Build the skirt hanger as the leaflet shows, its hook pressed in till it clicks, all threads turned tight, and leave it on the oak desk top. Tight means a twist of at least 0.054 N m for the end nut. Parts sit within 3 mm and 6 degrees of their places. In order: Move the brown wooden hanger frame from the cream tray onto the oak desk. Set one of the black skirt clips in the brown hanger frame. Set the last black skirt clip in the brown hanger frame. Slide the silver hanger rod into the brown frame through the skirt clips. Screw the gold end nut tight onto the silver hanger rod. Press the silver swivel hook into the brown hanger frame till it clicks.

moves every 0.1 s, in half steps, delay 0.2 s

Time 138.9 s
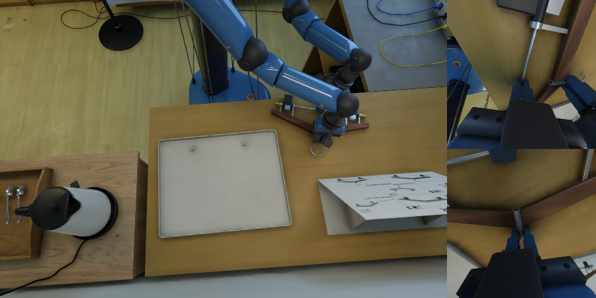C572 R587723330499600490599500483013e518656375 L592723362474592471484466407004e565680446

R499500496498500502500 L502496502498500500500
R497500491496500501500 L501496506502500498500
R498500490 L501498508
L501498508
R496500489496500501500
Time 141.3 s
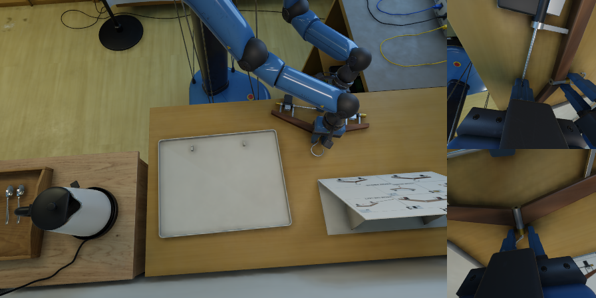C572 R587722329498599489599500484028e518656375 L592723362475592471485466407004e564680446

R438446468496500497500 L497498491521496497500
R425452460497500495500 L498498490523496495500
R421456458495500495500 L497498491519496497500
R421458460494500497500 L497498495512498498500
R425458462496500497500 L498498498510498500500
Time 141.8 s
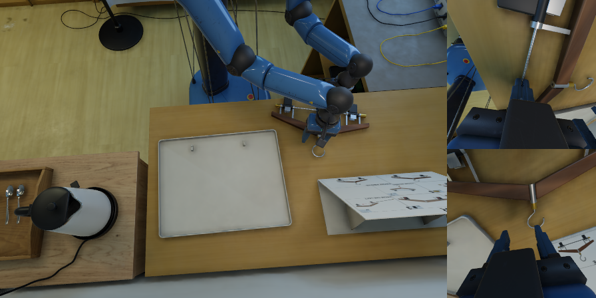C572 R574707323502599486599496484060e508664375 L592723361478596483486480403004e567678440

R430462465496500497500 L500500498508498499500
R447472474496500497500 L500500498506500499500
R466482483 L498500498506500499500
R483490491 L500500498506498499500
R494496497 L500502498506498499524
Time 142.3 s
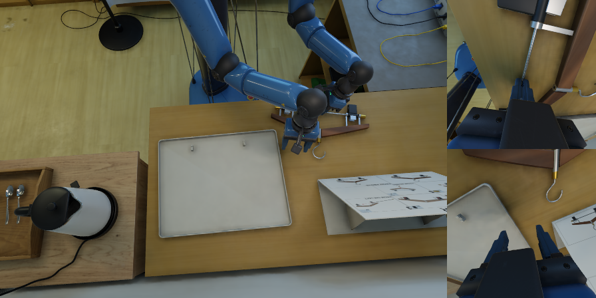C572 R555697313506598482598492484060e498669374 L591723360479597493488490401004e568676435

hold
hold
hold
hold
hold
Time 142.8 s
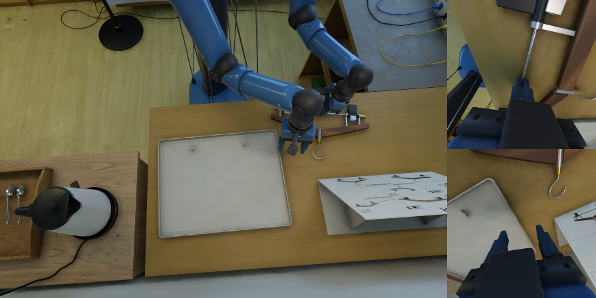C572 R553696312505598482598492484060e497670374 L591724359479598497488494401005e568675433

hold
hold
L500480500496500499500
L504460501492500497532
L520448513489500492500
L538442528485500490500
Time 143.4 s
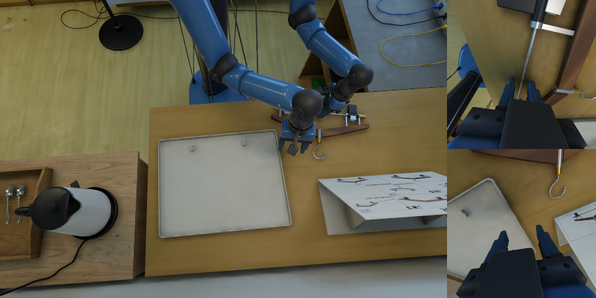C572 R553696312505598482598492484060e497669374 L591722359480598495489493401028e568676433

L554444543484500487500
L565452552484500483500
L571456555484500483500
L569458553484500483500
L567458551484500483500
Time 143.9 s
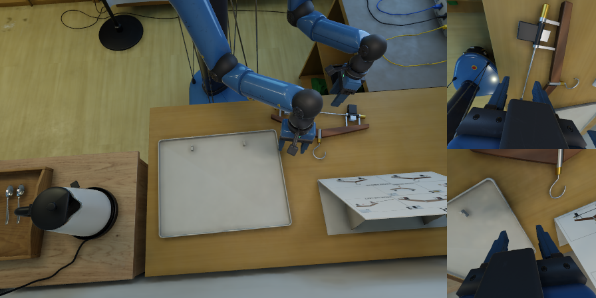C572 R553696312505598482598492484060e497669374 L603708368491598482487481403058e568679441

L562462546486500486500
L545470535489500490500
L531480523493500493500
L514490512
hold
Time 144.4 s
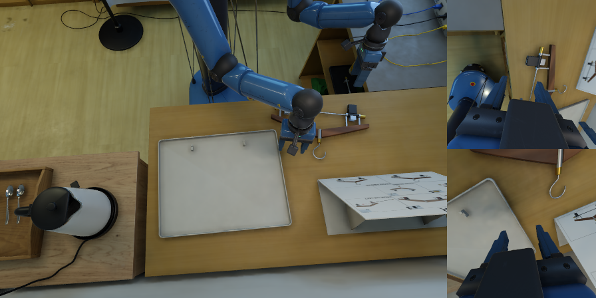C572 R553696312505598482598492484060e497669374 L620697380503595468484469406060e569680449

L500500500
hold
hold
hold
hold
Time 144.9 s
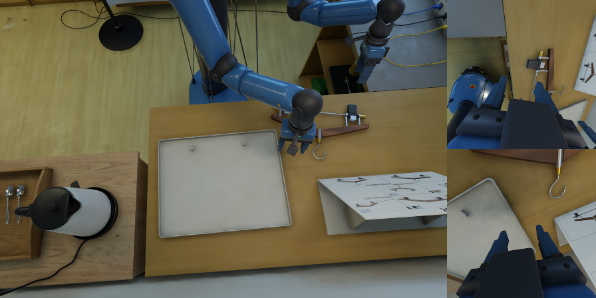C572 R553696312505598482598492484060e497669374 L622696382504594467483468407060e569680450

hold
hold
hold
hold
hold
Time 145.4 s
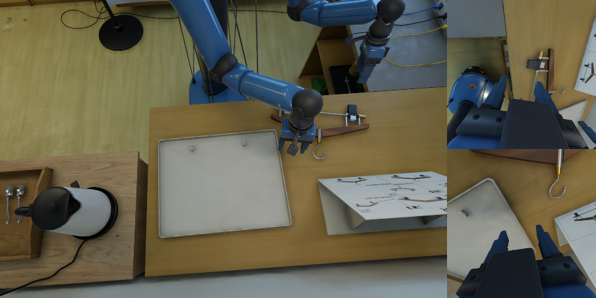C572 R553696312505598482598492484060e497669374 L622696382504594467483468407060e569680450

done
